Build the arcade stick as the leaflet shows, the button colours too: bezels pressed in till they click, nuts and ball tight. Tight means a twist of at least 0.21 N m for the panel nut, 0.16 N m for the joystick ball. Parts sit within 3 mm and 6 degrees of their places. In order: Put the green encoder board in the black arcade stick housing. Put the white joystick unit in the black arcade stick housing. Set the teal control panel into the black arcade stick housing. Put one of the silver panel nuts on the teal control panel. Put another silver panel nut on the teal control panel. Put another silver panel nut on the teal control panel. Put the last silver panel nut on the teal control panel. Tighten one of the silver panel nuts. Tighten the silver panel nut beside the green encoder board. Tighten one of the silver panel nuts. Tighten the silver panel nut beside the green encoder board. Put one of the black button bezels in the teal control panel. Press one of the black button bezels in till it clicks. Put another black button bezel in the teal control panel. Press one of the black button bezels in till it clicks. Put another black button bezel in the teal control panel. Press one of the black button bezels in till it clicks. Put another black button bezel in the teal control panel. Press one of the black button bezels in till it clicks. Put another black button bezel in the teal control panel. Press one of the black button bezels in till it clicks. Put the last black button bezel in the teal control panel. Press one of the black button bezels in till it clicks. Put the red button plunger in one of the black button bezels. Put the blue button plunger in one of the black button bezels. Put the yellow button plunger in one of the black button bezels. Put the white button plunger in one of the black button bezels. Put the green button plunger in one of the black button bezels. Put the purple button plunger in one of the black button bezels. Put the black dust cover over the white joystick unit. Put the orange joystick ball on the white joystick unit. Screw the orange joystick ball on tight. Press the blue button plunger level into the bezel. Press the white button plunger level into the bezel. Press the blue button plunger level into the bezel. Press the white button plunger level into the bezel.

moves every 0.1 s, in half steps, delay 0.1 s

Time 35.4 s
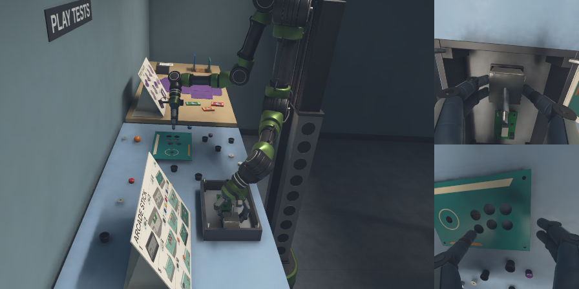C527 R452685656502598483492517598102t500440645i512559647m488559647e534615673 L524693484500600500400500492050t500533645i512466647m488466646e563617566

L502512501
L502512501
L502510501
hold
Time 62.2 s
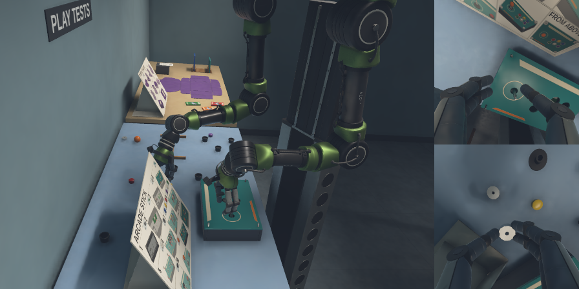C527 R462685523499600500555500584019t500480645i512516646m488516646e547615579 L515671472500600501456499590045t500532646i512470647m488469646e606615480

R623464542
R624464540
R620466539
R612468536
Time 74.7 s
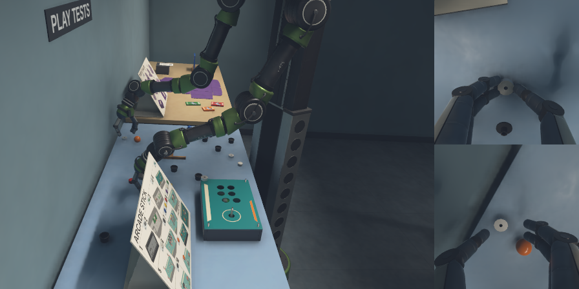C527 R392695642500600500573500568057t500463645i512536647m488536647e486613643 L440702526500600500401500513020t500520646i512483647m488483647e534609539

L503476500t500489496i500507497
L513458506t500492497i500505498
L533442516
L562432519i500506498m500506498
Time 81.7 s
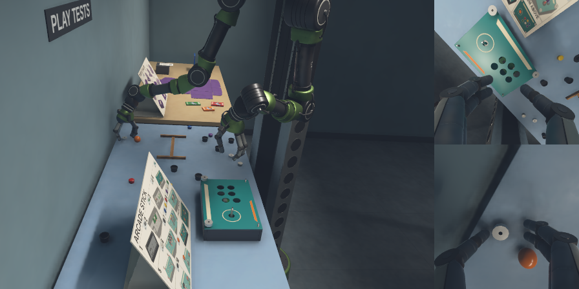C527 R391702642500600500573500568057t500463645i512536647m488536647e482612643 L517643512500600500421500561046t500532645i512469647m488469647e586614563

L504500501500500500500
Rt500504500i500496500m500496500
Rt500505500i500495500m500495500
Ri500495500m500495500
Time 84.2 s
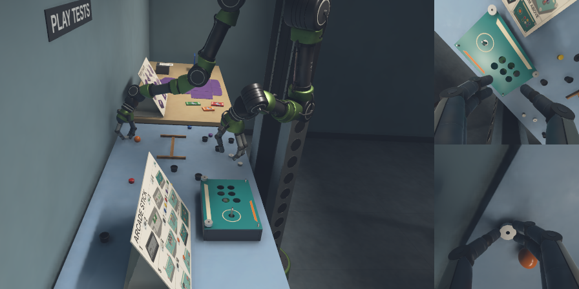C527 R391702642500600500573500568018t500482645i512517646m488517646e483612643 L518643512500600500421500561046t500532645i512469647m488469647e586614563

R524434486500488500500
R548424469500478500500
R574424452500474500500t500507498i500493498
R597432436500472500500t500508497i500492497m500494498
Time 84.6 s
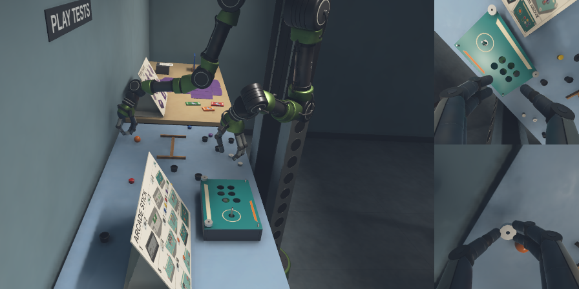C527 R395692640500600500568500573018t500482645i512518646m488516646e492615642 L518643512500600500421500561046t500532645i512469647m488469647e586614563

R609444428500470500500t500509497i500491497
R615454423500470500500
R618462423500470500500
R621468422498470499500
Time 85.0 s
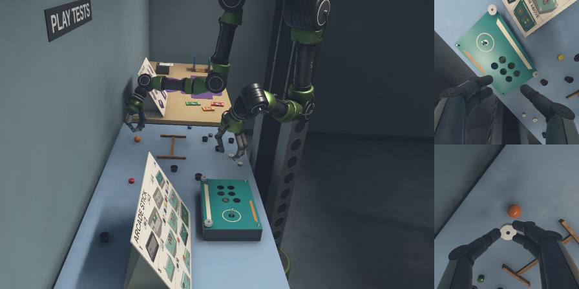C527 R412682628499600500556500583017t500483645i512517646m488516646e510617639 L518643512500600500421500561046t500532645i512469647m488469647e586614563

R621472422498470499500
R621476422498470499500
R619478421498472499500
R621480422498472499500
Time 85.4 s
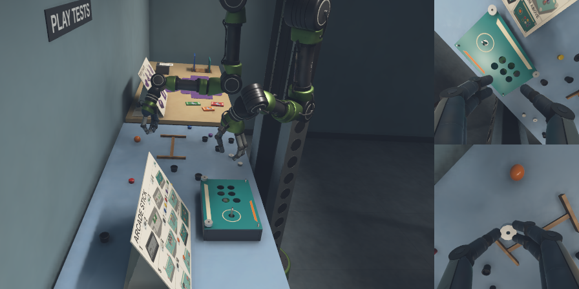C527 R431678615499600500541500591017t500483645i512517646m488515646e526616641 L518643512500600500421500561046t500532645i512469647m488469647e586614562

R621482422498472499500
R621484422498470499500
R619486421498470499500
R620488420498470499500
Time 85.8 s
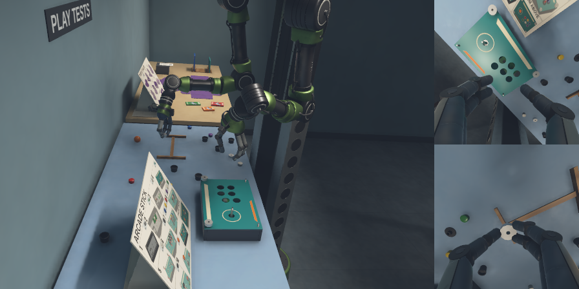C527 R451675602499600501526500597016t500483645i512517646m488515646e538613649 L518643512500600500421500561046t500532645i512469647m488469647e586614562

R620490420498472499500
R622492421498472499500
R621492422498472499500
R619492421498470499500i500490496m500497499
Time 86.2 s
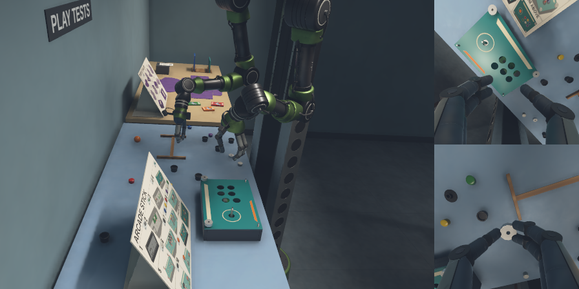C527 R470673589499600501510499600016t500483645i512518646m488514645e538610662 L518643512500600500421500561046t500532645i512469647m488469647e586614563

R619494421498470499500
R620494420498470499500
R622496418498472499500
R622496418498472499500
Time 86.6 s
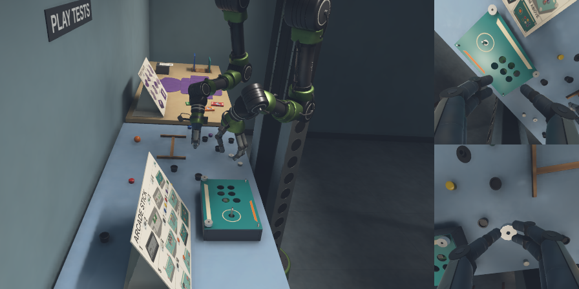C527 R489672576499600501493499600016t500483645i512518646m488514645e527610670 L518643512500600500421500561046t500532645i512469647m488469647e586614563

R622498418498470499500
R622498418497470498500
R622500418500470497500
R623502416500472497500
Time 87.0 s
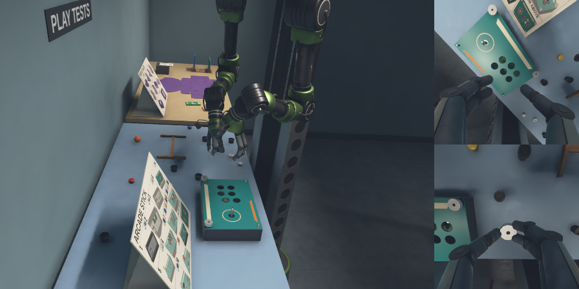C527 R509672563499600500476500597016t500483645i512517646m488515646e515613665 L518643512500600500421500561046t500532645i512469647m488469647e586614563

R623502416500472497500
R618504420498472499500
R611506425498470499500
R597506436500470497500
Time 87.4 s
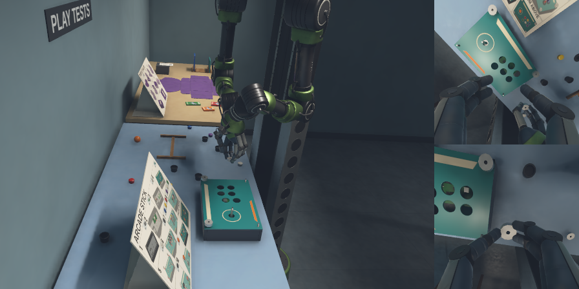C527 R528672550499600500461499592017t500483645i512517646m488516646e511616650 L518643512500600500421500561046t500532645i512469647m488469647e586614563

R576506450500470497500
R554506464500472497500
R534508476498472499500
R521506486498476499500
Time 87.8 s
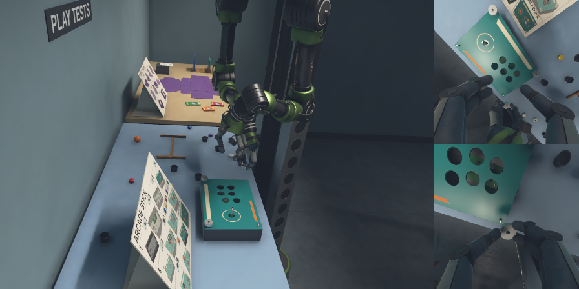C527 R540674542499600500447499584017t500483645i512517646m488516646e512617641 L518643512500600500421500561046t500532645i512469647m488469647e586614563

hold
hold
R502500501
R502500501
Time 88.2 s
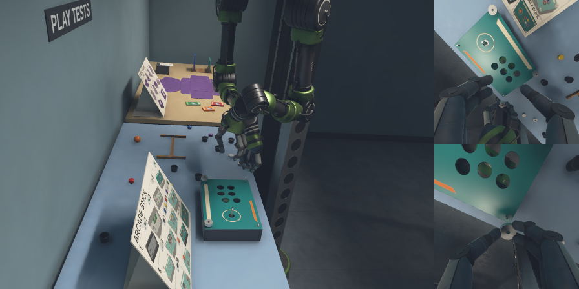C527 R542674541500600500439500580017t500483645i512517646m488516646e512617639 L518643512500600500421500561046t500532645i512469647m488469647e586614563

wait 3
R500500503
R499500504
hold
hold
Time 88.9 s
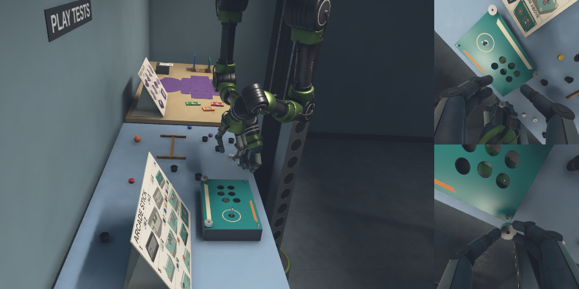C527 R542675541500600500439500580017t500483645i512517646m488516646e512617639 L518643512500600500421500561046t500532645i512469647m488469647e586614563

hold
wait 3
R497520498
R494538495
R492548494
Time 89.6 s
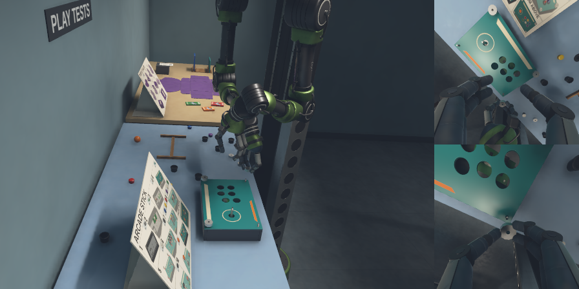C527 R542676541500600500439500580017t500483645i512517646m488516646e512617639 L518643512500600500421500561046t500532645i512469647m488469647e586614563

R495542496
R498532499
R500524503
R502516501
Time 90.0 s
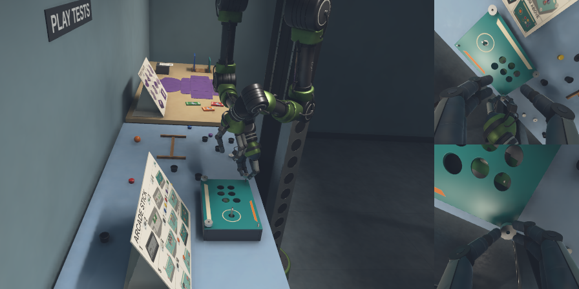C527 R541683540500600500439500580017t500483645i512517646m488516646e513617638 L518643512500600500421500561046t500532645i512469647m488469647e586614563

R500512503
hold
hold
R502502501
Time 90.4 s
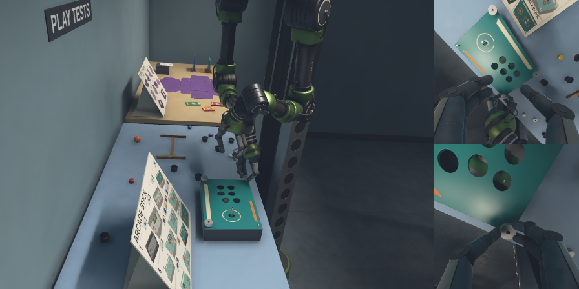C527 R541685540500600500439500580017t500483645i512517646m488516646e513617638 L518643512500600500421500561046t500532645i512469647m488469647e586614563

hold
R502500501
hold
R499502502t500504499i500495499m500497500
R500508503t500500501i500499500m500499500
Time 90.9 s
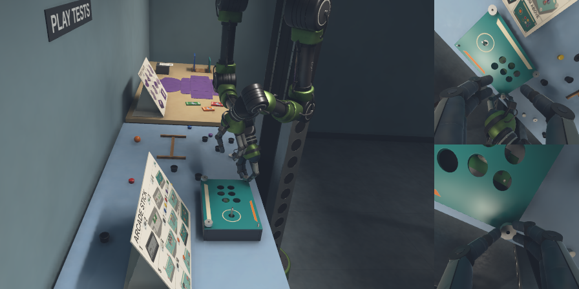C527 R541685540500600500439500580017t500483645i512517646m488516646e513617638 L518643512500600500421500561046t500532645i512469647m488469647e586614563

R500512503t500498500i500502500m500501500
Rt500497500i500503500m500503500
Rt500497499i500504499m500505499
R500500500t500495500i500505500m500506500
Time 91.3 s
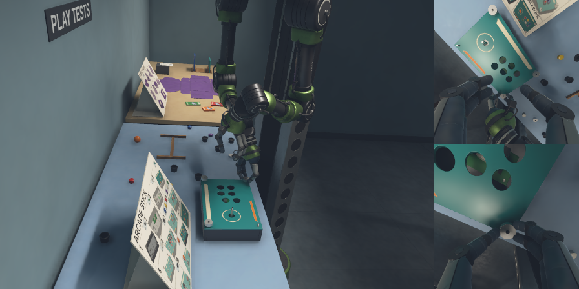C527 R541687540500600500440500580021t500480645i512519647m488518646e513617638 L518643512500600500421500561046t500532645i512469647m488469647e586614563

Rm500506500
hold
R500496503t500495500i500504500m500505500
R500480503t500494500i500505500m500505500
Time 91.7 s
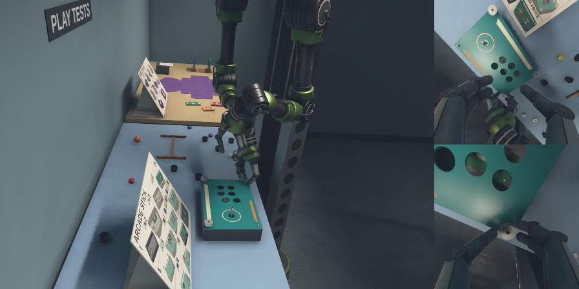C527 R541687540500600500439500580031t500476645i512524646m488524646e513617637 L518643512500600500421500561046t500532645i512469647m488469647e586614563

R496464505
R472460519
R440468537
R408476555
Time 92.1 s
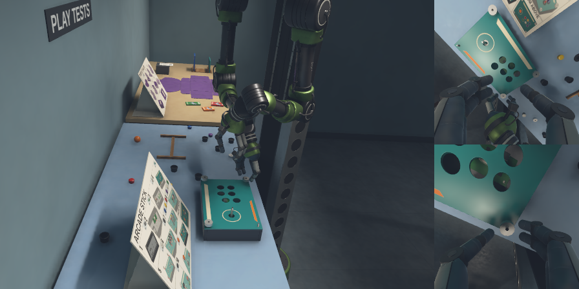C527 R539682541500600500439500580041t500470645i512528646m488528646e512617641 L518643512500600500421500561046t500532645i512469647m488469647e586614563

R388478567 L496500505
R379478572 L480500515500506500500
R376478575 L461500530500512500500
R376480572 L447500563500518500500
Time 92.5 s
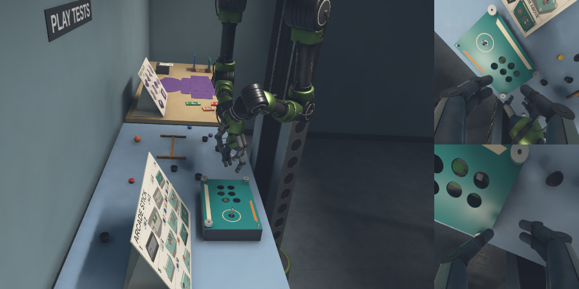C527 R521678551501600499440501580042t500470645i512529646m488529646e513616653 L516644513500600500422500562046t500532645i512469647m488469647e586614561

R376480572 L444502593500518500500
R376478572 L454506619500518500500
R376478572 L468510633499518502500
R379478572 L481512639500520503500
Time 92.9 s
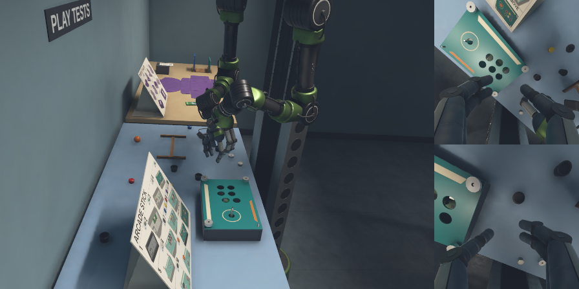C527 R500675563501600499440501580042t500470645i512529646m488529646e521614658 L508644527501600500428501570046t500532645i512469647m488469647e592614556

R385480567 L492514642502520501500
R404484556 L499518640502520501500
R425488543 L504522639502518501500
R454492525 L510528638502518501500
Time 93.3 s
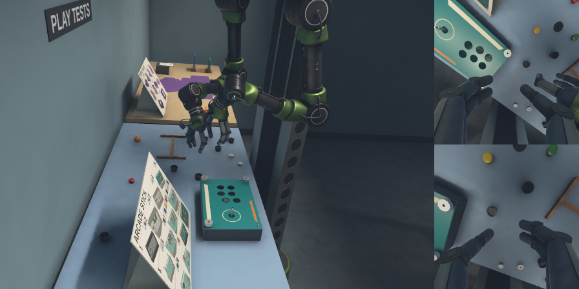C527 R483672574501600499440501580042t500470645i512529646m488529646e526615655 L506647550501600499437501577046t500532645i512469647m488469647e599613549

R477496513 L514530639503518502500
L518536637504520501500
L522540636503520500500
L525546632503520500500
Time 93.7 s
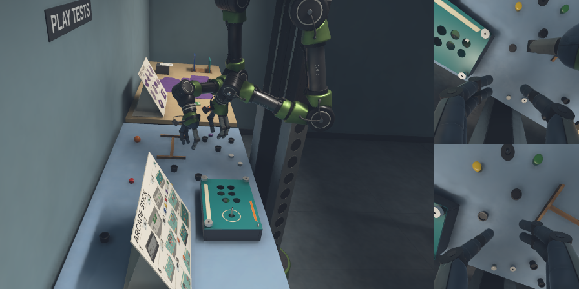C527 R478671576500600499439500580042t500470645i512529646m488529646e526615654 L508652572500600499445501584046t500532645i512469647m488469647e599612538

L530552629502518501500
L534560624502518501500
L538566620502518501500
L542576610503520500500
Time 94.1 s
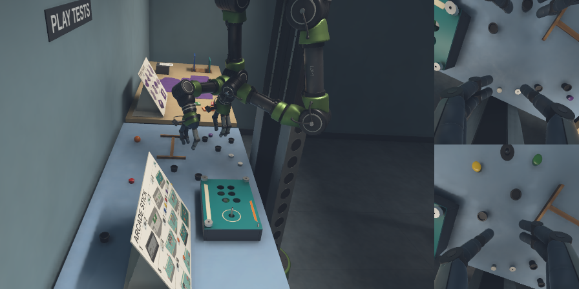C527 R478671576500600500439500580042t500470645i512529646m488529646e526615654 L511659591500600499453501588046t500532645i512469647m488469647e594613533

L547584601503520500500
L551596590503520500500
L554604576503518500500
L555610556502518501500
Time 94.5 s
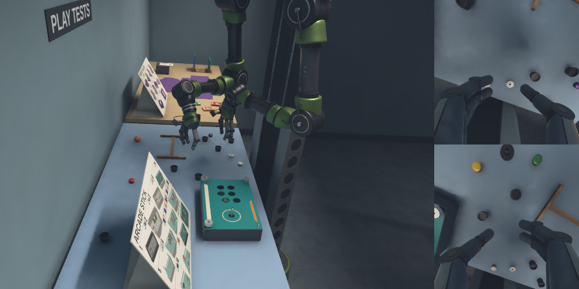C527 R478671576500600500439500580042t500470645i512529646m488529646e526615654 L518672608500600499463501593046t500532645i512469647m488469647e586615531

L554610538503518500500
L547596522502520501500
L535574510503518500500
L520544503
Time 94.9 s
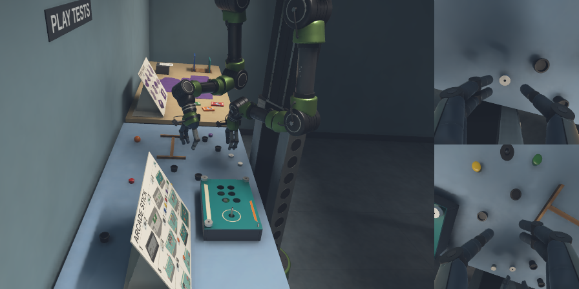C527 R478671576500600500439500580042t500470645i512529646m488529646e526615654 L527691616500600499475501597046t500532645i512469647m488469647e582615532

L510522500501506498500
hold
L503502500500502500500
hold
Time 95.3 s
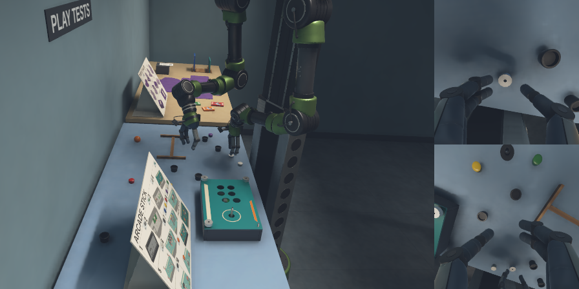C527 R478671576500600500439500580042t500470645i512529646m488529646e526615654 L529695616500600500478500598046t500532645i512469647m488469647e581615532

hold
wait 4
R501500498
hold
hold
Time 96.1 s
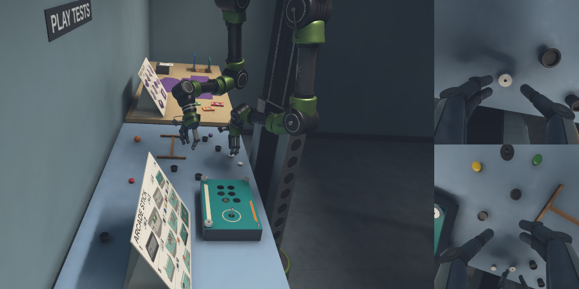C527 R478671576500600500440500580042t500470645i512529646m488529646e526615654 L529695616500600500479500598046t500532645i512469647m488469647e581615532

L500514500t500495500i500505500m500505500
L498530499
L498538499t500495500i500505500m500505500
L500536500t500495500i500505500m500505500
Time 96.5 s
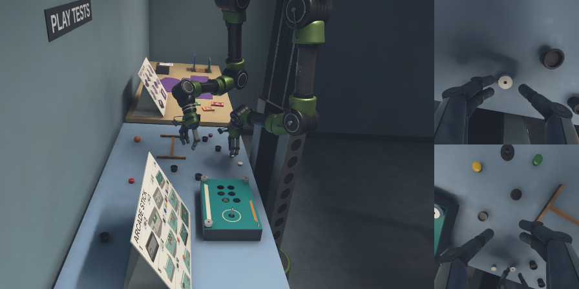C527 R478671576500600500439500580042t500470645i512529646m488529646e526615654 L529698616500600500479500598038t500528645i512473647m488473647e581615532

L500524500t500495500i500505500m500505500
Lt500495500i500505500m500505500
Lt500495500i500505500m500505500
Lt500495500i500505500m500505500
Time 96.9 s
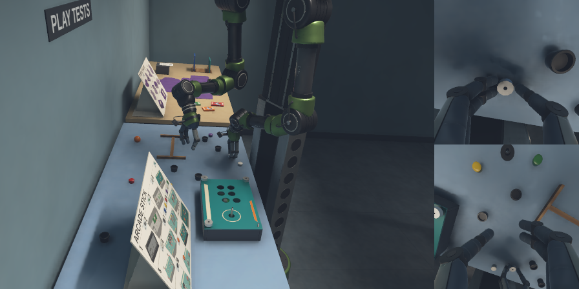C527 R478671576500600500439500580042t500470645i512529646m488529646e526615654 L529702616500600500479500598026t500522645i512479647m488479647e580616533

Lt500495500i500505500m500505500
Lt500495500i500505500m500505500
Lt500501500i500505500m500500499
Lt500496499i500503499m500504499
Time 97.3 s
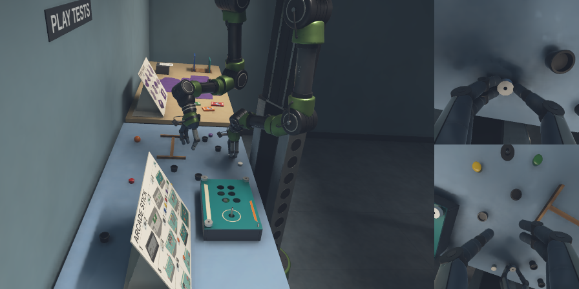C527 R478671576500600500439500580042t500470645i512529646m488529646e526615654 L529702616500600500479500598021t500519646i512482647m488481647e580616533

Lt500492497i500505498m500507498
Lt500489496i500505497m500508498
L502502501t500492497m500506498
Lt500492497m500507498
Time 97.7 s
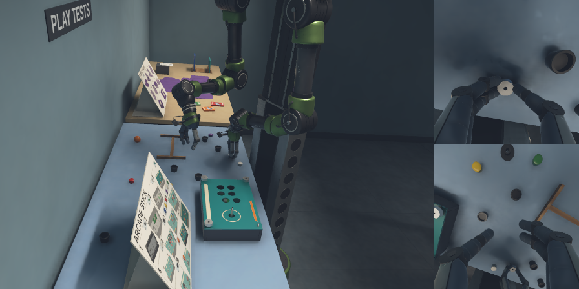C527 R478671576500600500439500580042t500470645i512529646m488529646e526615654 L529702616500600500479500598019t500518645i512483646m488481647e580616533

Li500506499
Lm500508498
hold
Lt500492498i500507498
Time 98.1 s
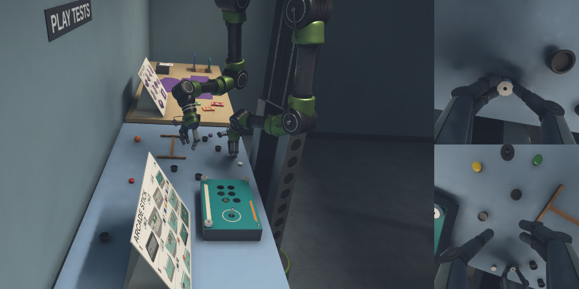C527 R478671576500600500439500580042t500470645i512529646m488529646e526615654 L529702616500600500479500598019t500518645i512483647m488481647e580616534

Lt500491497m500509497
L500492500t500489497i500509497m500510497
L500478500t500489496i500508497
L497462485
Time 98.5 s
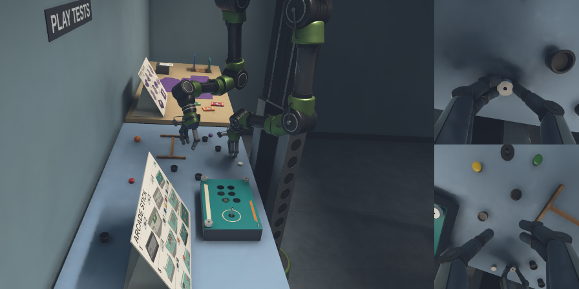C527 R478671576500600500439500580042t500470645i512529646m488529646e526615654 L529702616500600500479500598018t500518645i512483647m488481647e580616534

L492452458500504500500
L485446426500506500500
L477442400500508500500
L474442385
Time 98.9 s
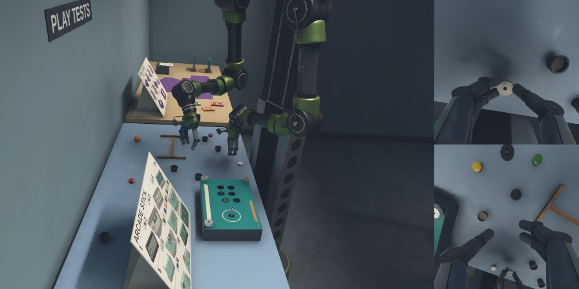C527 R478671576500600500439500580042t500470645i512529646m488529646e526615654 L527693606500600500482500598018t500517645i512483647m488481647e587614529

L473446376
L471450372
L471456369
L472462368497498500500
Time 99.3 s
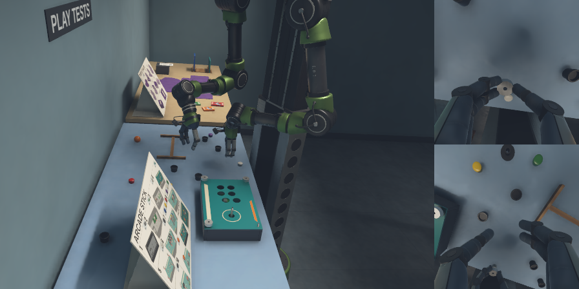C527 R478671575500600500440500580042t500470645i512529646m488529646e526615654 L522684586500600501483499599018t500517645i512483647m488481647e601611532

L474468366497494500500
L476472363497490500500
L479476363497486500500
L483480361497482500500
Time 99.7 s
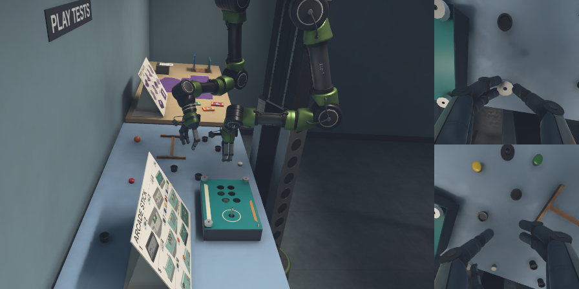C527 R478671576500600500439500580042t500470645i512529646m488529646e526615654 L518679564500600501479499598018t500517645i512483647m488481647e607610545

L487484359497478500500
L491488357496474499500
L497492357497472498500
L505494356497468498500
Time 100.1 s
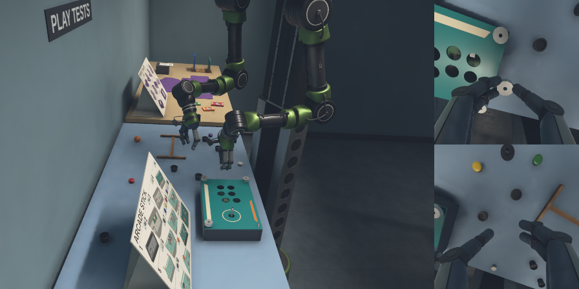C527 R478671576500600500439500580042t500470645i512529646m488529646e526615654 L516677541499600501466499594018t500517645i512483647m488481647e601611559

L512496356498464499500
L521498358497460498500
L530498360497458498500
L540498363497454498500
